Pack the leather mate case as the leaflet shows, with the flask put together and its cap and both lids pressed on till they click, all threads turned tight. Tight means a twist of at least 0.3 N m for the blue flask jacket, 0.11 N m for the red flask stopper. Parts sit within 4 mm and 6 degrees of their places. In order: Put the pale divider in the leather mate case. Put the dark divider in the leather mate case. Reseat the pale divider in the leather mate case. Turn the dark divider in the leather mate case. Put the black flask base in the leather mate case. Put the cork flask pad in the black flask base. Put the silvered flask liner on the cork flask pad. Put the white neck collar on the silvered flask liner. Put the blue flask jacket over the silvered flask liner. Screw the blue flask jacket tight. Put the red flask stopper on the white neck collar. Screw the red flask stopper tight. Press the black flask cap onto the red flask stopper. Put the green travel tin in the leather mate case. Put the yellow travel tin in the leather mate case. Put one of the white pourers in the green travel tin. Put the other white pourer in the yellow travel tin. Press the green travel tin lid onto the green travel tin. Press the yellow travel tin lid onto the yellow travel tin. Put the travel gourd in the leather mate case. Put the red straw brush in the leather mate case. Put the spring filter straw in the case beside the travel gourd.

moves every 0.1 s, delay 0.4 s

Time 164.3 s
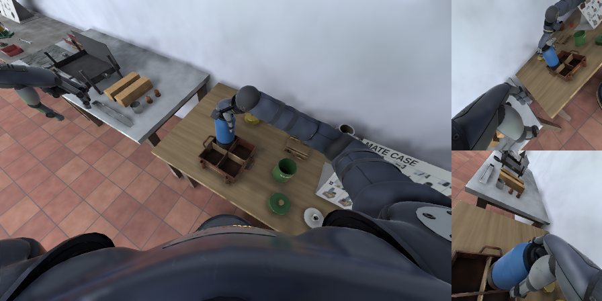C560 R501625359500600501448499585089t516494624i521600626m504595626r488592621l473592608e586595306 L396575327500600501429500429053t515487625i524420626m507419626r490460566l478461559e362553238 E495560

Re505466511
Re500466511
Re499465510
R501502500e497464509
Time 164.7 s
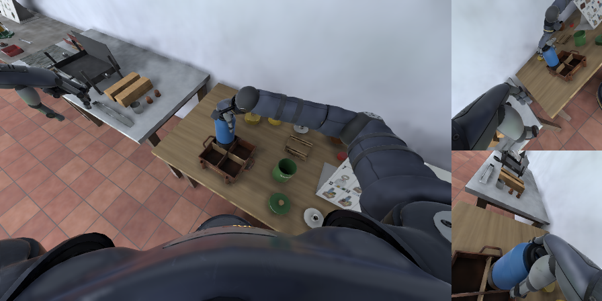C560 R501625359500600501448499585089t516494624i521600626m504595626r488592621l473592608e591581312 L396576327500600501429500429053t515487625i524420626m507419626r490460566l478461559e362552238 E495560

R501502499500501500500e494466508
R501502500500514500500e490481507
R500503500499531500500
R500503500500542500500e470508510
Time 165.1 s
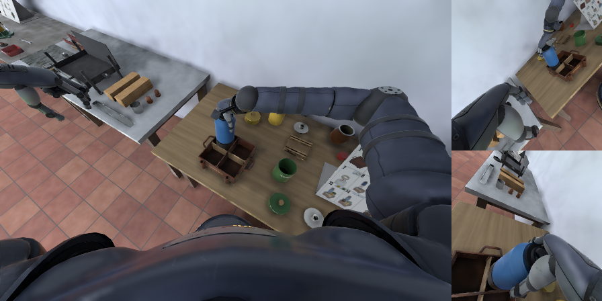C560 R501625359499600501448499585089t516494625i521600626m504595626r488592621l473592608e591566317 L396576327500600501429500429053t515487625i524420626m507419626r490460566l478461559e362553238 E495560

R500503500500545499500
R500503500500545499500
R500503500500545500500e459506508
R500502501500545500500
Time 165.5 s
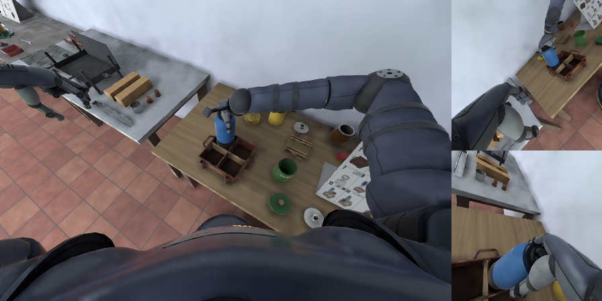C560 R501625359499600501484499599089t516494625i521600626m504595626r488592621l473592608e583559321 L396575327500600501429500429053t515487625i524420626m507419626r490460566l478461559e362553238 E495560

R500502501500545500500
R500503500499545500500e462508501
R501503500499545500500e461493502
R501503500499545499500e462485501
